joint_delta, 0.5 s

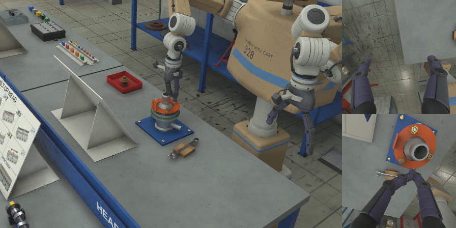R joints 116 12 -121 100 -61 20 -30, 389 -147 186, 0 0 -100, -89 -45 -1, 0, tips 0 25 136, 0 32 156. L joints -24 146 24 90 -76 50 -149, 372 428 382, 0 0 -100, 0 -100 0, 126, tips 0 75 146, 0 -74 147. Torso joints 604. Base. Camera 1099 991 961, -45 -72 -53, -87 50 6

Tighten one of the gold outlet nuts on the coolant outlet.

R514572559590435488814500t500506495i500486499 L499500499499500500499500 B500500500
